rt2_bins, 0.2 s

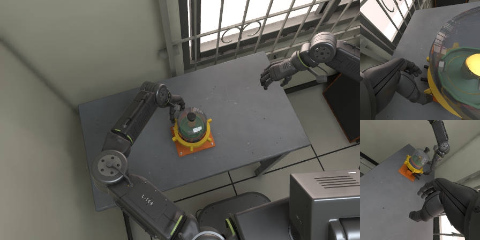R 486 -177 195, 0 0 -100, 17 99 0, 44, tips 12 11 105, 18 68 106, 3 68 105, -10 68 102, -23 70 92. L 532 167 78, -42 7 -90, -66 66 36, 57, tips 13 -4 105, 18 -73 106, 3 -73 105, -11 -74 102, -23 -74 92. Base. Camera 128 219 1044, 37 -5 -93, -29 -96 -6

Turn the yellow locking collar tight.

0 128 128 128 128 128 128 114 128 128 128 128 128 128 128 128 128 128 128 128 128 128 128 129 100 127 133 130 61 84 128 127 128 128 128 128 128 128 128 128 128 128 128 128 128 128 128 128
